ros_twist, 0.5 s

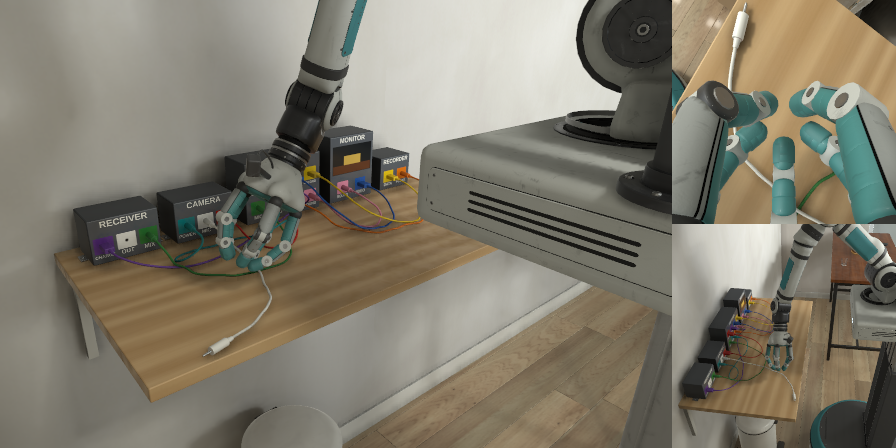R 447 264 1009, -5 58 -81, 92 -28 -26, 26, tips 0 -21 147, 20 -7 147, 12 17 146, -13 17 147, -20 -7 147. Base. Camera -161 588 1336, 71 -59 -38, -63 -77 1

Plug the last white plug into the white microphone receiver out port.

twist: {linear: {x: -0.087, y: 0.049, z: -0.055}, angular: {x: 0.44, y: -0.11, z: 0.46}}
gripper: {position: 0.027}
thumb: {thumb_x: 0.000, thumb_y: 0.000, thumb_z: 0.000}
index: {index_x: 0.000, index_y: 0.000, index_z: 0.000}
middle: {middle_x: 0.000, middle_y: 0.000, middle_z: 0.000}
ring: {ring_x: 0.000, ring_y: 0.000, ring_z: 0.000}
little: {little_x: 0.000, little_y: 0.000, little_z: 0.000}
cmd_vel: {linear: {x: 0.000, y: 0.000}, angular: {z: 0.000}}
